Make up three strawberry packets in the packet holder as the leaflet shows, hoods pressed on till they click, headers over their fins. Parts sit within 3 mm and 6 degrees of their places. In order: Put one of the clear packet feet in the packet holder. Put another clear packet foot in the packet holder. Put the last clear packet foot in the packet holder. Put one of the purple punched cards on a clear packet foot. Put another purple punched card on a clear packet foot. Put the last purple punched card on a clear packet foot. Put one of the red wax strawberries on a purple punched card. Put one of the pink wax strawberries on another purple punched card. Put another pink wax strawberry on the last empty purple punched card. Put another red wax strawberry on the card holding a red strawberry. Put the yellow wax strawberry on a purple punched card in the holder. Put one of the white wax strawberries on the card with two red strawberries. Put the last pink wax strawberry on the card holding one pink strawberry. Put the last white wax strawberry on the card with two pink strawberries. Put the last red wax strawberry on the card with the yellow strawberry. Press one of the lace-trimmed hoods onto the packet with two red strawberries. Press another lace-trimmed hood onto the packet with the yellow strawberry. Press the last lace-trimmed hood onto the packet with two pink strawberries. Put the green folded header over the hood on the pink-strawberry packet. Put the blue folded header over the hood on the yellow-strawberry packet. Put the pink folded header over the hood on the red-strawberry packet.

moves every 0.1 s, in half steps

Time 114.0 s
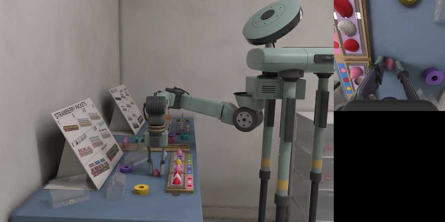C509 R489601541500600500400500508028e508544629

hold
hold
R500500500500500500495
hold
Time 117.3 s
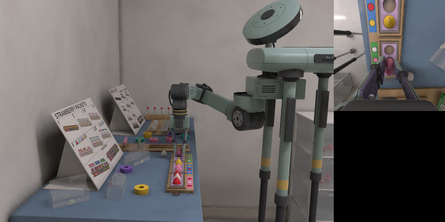C509 R513593586500600500400500508023e546543669

R498510500
R498512500
R500512502
R502512502
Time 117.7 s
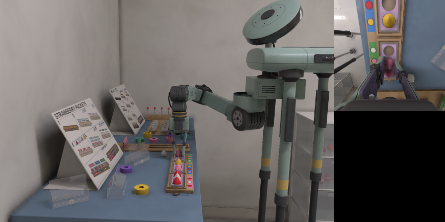C509 R513596586500600500400500508023e546545670

R500508500
R500504500
R500502500500500500510
R500500500
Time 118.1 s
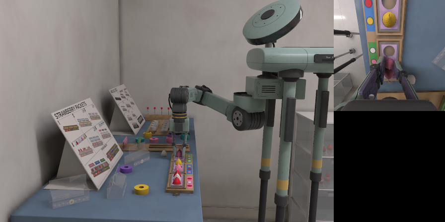C509 R513597586500600500400500508023e546546670

hold
hold
hold
hold
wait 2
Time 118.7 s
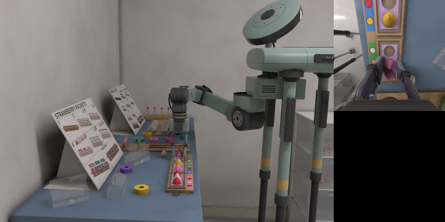C509 R513597586500600500400500508033e546545670

R500484500
R500466500500498500500e506478501
R500440500500494500500
R500424500500488500511
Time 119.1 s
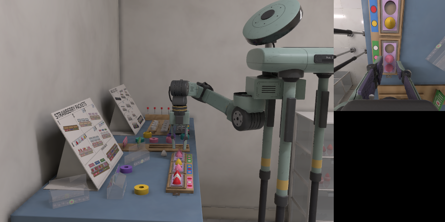C509 R513587586500600500400500505033e546541669

R498436502500478500500e503472495
R495454505500468500500e514464497
R491468508500462500500e510476498
R488476511500462500500e502496500
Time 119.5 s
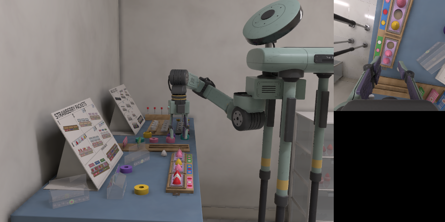C509 R512577588500600500402500480044e548535668

R485492515500462500500e511494504
R480504520500462500500e513498506
R480512522500462500500e503516505
R480516520500462500500e508512509
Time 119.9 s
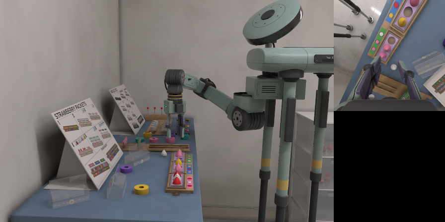C509 R508578591500600500410500456044e550536669

R480516520500462500500e513498506
R482516520500462500500e510508508
R482516520500462502500e505514507
R482518520500462502500e513496506
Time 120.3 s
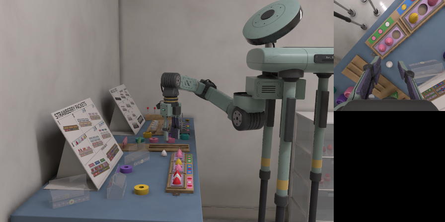C509 R503582596500600500429500429044e551538671

R482516520500462500500e511498504
R482516520500462500500e503516505
R482518520500464500500
R482518520500464502500
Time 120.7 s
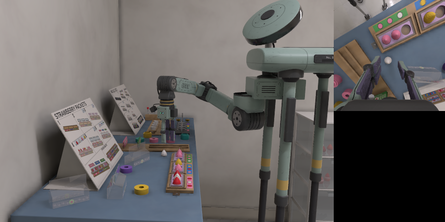C509 R499586601500600500452500412044e552541672

R485518515500470502500
R486518513500478500500
R490520510500486500500
R495518507500492500500
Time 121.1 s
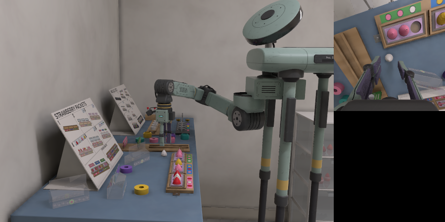C509 R497590603500600499466500406044e552546673

R498512502
hold
hold
hold
R500512500e502496500
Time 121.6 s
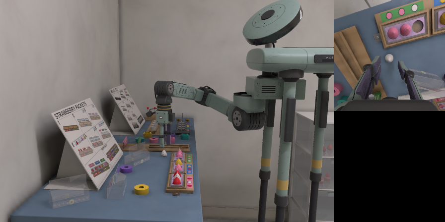C509 R497591603500600500467500406044e552547673

R498526500
R498536500
R500540500
R500530500
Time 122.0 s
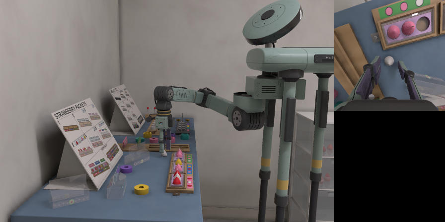C509 R496598603500600500467500406044e552550674

R500518500
R500508500
hold
hold
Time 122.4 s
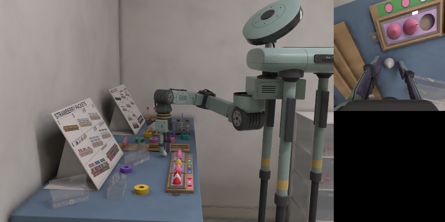C509 R496601603500600500467500406044e552552674

R500500500500498500475
hold
hold
hold
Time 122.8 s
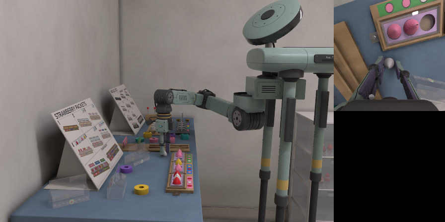C509 R496601603500600500467500405024e552552674

hold
hold
hold
R500500500500500500495
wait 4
R500486500
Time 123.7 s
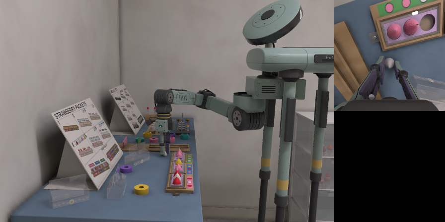C509 R496601603500600500467500405023e552552674

R500472500500504500500
R502460498502514500500e499468496
R503456495500524500500
R506460491500532500500
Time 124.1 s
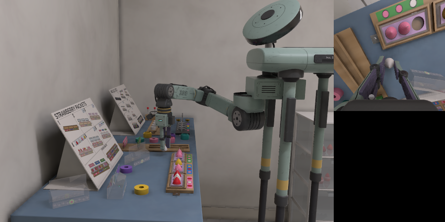C509 R497593603500600500458500409023e552547673

R508468488500536500500
R511478484500534500500
R514484479500534500500e498470492
R516488476500536500500e498470492
